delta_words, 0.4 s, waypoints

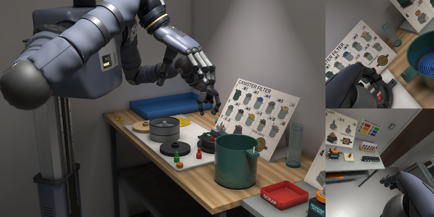R 48 217 864, 0 100 0, 95 0 -31, 96, tips 15 -12 123, 21 106 124, 4 106 125, -13 107 122, -28 104 102. L 179 499 1497, -3 100 2, -96 -2 -28, 33, tips 15 -23 124, 24 -71 125, 6 -71 125, -10 -40 66, -21 -39 60. Base. Camera 1578, 0 31 95, 100 1 0

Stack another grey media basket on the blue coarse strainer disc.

R right 0 tipaway 0 L left 60 down 19 away 99 ccw 26 tipright 1 close 1t500500499i500500500m500500500r500500499l500500500 B500500500
